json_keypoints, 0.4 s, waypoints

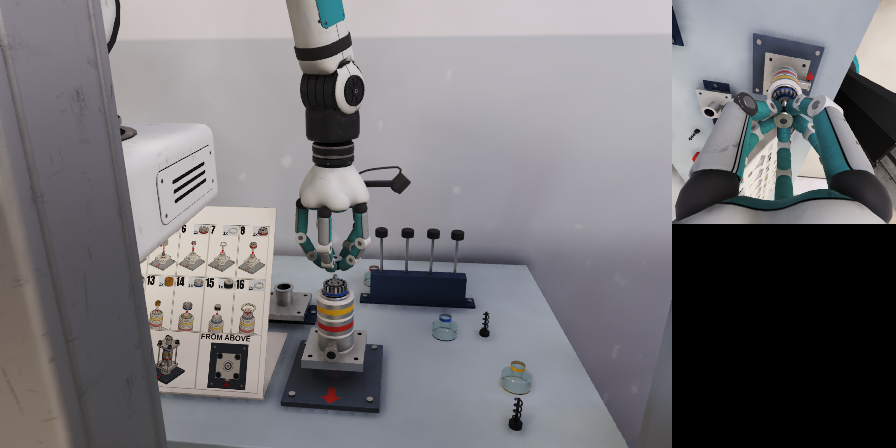R 378 -203 210, 0 0 -100, -71 71 0, 18, tips 0 -18 145, 16 -6 146, 10 13 145, -10 13 145, -17 -6 145. Base. Camera -326 -287 520, 94 11 -34, 11 -99 -1
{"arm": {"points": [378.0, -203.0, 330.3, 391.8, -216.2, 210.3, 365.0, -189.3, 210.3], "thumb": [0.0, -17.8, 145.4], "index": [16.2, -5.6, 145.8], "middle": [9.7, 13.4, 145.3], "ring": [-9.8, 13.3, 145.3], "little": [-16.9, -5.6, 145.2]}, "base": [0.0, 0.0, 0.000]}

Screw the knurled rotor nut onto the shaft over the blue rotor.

{"arm": {"points": [377.1, -203.9, 328.7, 385.5, -211.7, 208.7, 369.5, -195.7, 208.7], "thumb": [0.0, -8.7, 141.0], "index": [3.6, -0.6, 138.3], "middle": [3.9, 3.1, 139.0], "ring": [-2.1, 2.7, 138.2], "little": [-3.9, -2.6, 138.2]}}
